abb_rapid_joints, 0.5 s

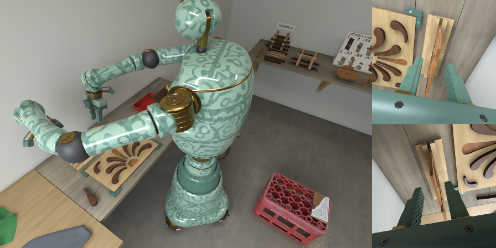R joints 84 -13 -85 49 107 -89 9, 521 145 977, 5 25 -97, -98 22 1, 34. L joints 85 46 -84 68 128 -102 -52, 555 320 981, -6 -22 -97, 97 -25 -1, 35. Torso joints 370. Base. Camera -111 680 1667, 21 -68 -71, -94 -33 3
T_ROB_R: MoveAbsJ [83.9,-12.5,-84.6,49.1,106.9,-88.6,9.3], vmax, fine, tool0;
T_ROB_R: g_MoveTo 33.5;
T_ROB_L: MoveAbsJ [84.9,45.6,-84.1,67.5,128.4,-101.6,-52.0], vmax, fine, tool0;
T_ROB_L: g_MoveTo 35.0;
Set_torso [370.4];
Set_base [0.0,0.0,0.0];

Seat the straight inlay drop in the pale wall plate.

T_ROB_R: MoveAbsJ [84.0,-12.5,-84.6,49.2,106.8,-88.5,9.2], vmax, fine, tool0;
T_ROB_L: MoveAbsJ [84.0,45.1,-83.3,65.4,129.4,-100.7,-52.6], vmax, fine, tool0;
Set_base [0.0,0.1,0.0];
